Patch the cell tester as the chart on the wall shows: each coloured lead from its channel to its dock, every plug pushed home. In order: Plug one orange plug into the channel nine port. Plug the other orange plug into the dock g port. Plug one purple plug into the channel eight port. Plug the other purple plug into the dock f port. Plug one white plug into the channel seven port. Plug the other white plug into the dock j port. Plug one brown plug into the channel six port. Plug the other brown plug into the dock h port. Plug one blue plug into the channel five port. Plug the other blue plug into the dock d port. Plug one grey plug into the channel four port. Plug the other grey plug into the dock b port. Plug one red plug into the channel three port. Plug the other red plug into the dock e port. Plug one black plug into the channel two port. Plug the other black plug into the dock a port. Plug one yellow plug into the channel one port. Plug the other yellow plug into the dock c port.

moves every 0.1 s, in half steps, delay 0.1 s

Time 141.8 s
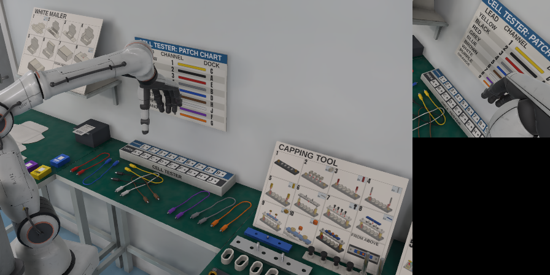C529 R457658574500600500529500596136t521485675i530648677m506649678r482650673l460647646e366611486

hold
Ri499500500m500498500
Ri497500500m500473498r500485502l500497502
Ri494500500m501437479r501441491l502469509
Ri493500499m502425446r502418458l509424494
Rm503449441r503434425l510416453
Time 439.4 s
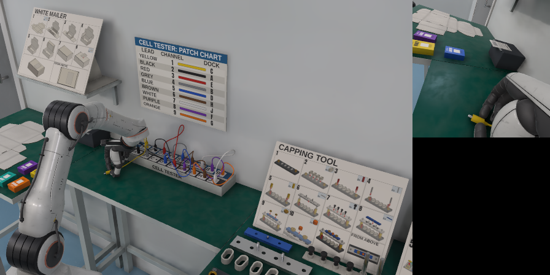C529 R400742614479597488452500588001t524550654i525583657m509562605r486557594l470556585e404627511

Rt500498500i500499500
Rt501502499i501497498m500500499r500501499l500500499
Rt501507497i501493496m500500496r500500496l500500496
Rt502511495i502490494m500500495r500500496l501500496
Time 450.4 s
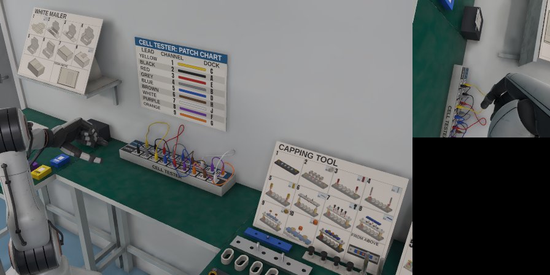C529 R402697585586550507496494600057t521513677i521620678m508562606r486557594l470555585e385610464

hold
hold
hold
hold
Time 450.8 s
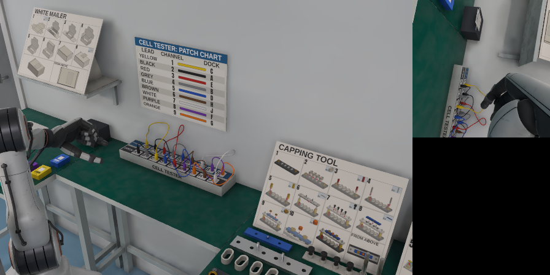C529 R402697585586550507496494600057t521513677i521620678m508562606r486557594l470555585e385610464

done
